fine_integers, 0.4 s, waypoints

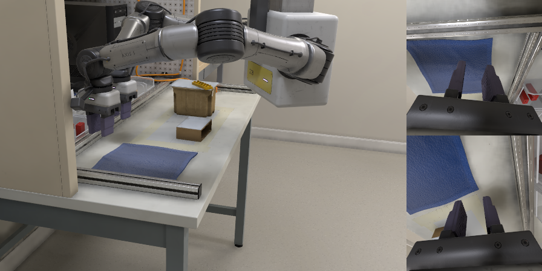R 541 13 111, 0 0 -100, 73 -68 0, 30. L 607 216 134, -1 0 -100, 73 -68 0, 30. Base. Camera 650 1328 521, -26 -90 -34, -96 26 3
54117,1296,11053,28796,12529,34,3032,60750,21584,13437,-28790,-12547,121,3012,0,0,0

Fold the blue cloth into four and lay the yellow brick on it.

53668,1137,5387,27453,15239,11,3031,63754,18719,5787,-27523,-15241,-79,3011,-24,13,-4
